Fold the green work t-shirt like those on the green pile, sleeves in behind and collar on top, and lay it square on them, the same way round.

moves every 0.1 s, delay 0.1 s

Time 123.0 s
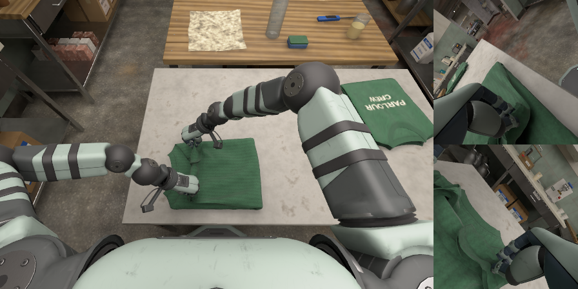C562 R477668336500600500400500500001t513527604i518541605m503540605r489539603e540568309 L477668289500600501400500500000t513470605i518457606m504459606r490462602e390591282 E500562

R495512499 L495513499
R498507499 L498507499
L500502498
hold
hold
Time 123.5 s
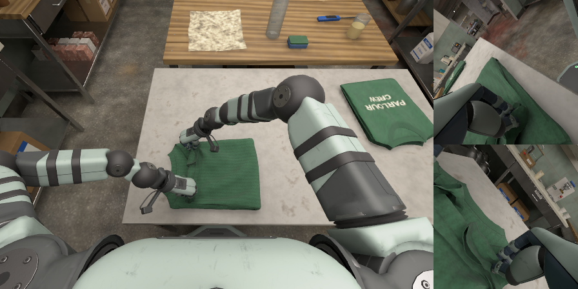C562 R474673336500600500400500500001t513527604i518541605m503540605r489539603e537574308 L475673289500600501400500500000t513470605i518457606m504459606r490462602e390593280 E500562

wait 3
R502500499 L502500499
hold
hold
L501499499
L501499499499500500500
R501500498500500502500 L501500499499500502500
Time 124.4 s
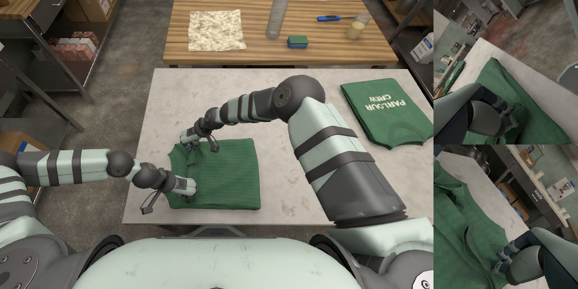C562 R475673336500600500400500500001t513527604i518541605m503540605r489539603e537574308 L475673289500600501400500500000t513470605i518457606m504459606r490462602e390593280 E500562

R501500498500500506500 L501500499500500505500
R502500499500500509500 L502501499500500508500
R503501500500500510500 L502501500500500511500
R502501500500500510500 L502501500500500511500
R501501499500500510500 L501501499501500510500e516501515
